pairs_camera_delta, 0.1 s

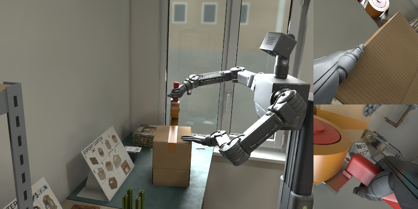R 79 -54 1921, -97 22 6, 6 49 -87, 0, tips 19 25 106, 17 31 95, 8 21 81, -1 18 73, -11 23 71. L 208 250 1739, -43 75 50, 70 63 -35, 24, tips 47 -87 62, 23 -121 82, 4 -128 86, -15 -121 83, -33 -103 72. Base. Camera 1714, 2 -96 -26

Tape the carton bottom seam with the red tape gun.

R: position x=-9 y=-9 z=-27 rotation rx=+3.9 ry=+0.7 rz=-0.4 thumb thumb_x=-11 thumb_y=+17 thumb_z=-4 index index_x=-1 index_y=-5 index_z=-4 middle middle_x=+3 middle_y=-3 middle_z=-9 ring ring_x=+2 ring_y=-2 ring_z=-5 little little_x=+4 little_y=-4 little_z=-7 | L: position x=+1 y=+6 z=+2 rotation rx=-0.9 ry=+0.9 rz=-1.2 grip=-4 thumb thumb_x=-1 thumb_y=+0 thumb_z=+0 index index_x=+0 index_y=+4 index_z=+5 middle middle_x=+2 middle_y=+4 middle_z=+5 ring ring_x=+2 ring_y=+2 ring_z=+1 little little_x=+0 little_y=+1 little_z=+1 | base forward=+0 left=+0 turn_left=+0.0
